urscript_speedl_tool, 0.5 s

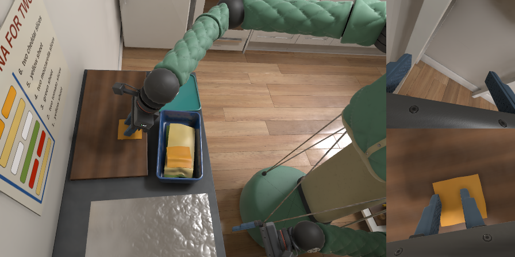R -105 638 405, -45 89 -5, -11 0 99, 29. L 276 824 99, -89 44 -12, -29 -33 90, 110. Camera 1559, 12 83 55, 99 -15 0

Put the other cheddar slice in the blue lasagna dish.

speedl(in_tool([-0.011, -0.001, 0.021, 0.00, 0.00, 0.00]), a=5) # right
rq_move(194) # right
speedl(in_tool([0.000, 0.000, 0.000, 0.00, 0.00, 0.00]), a=5) # left
rq_move(0) # left
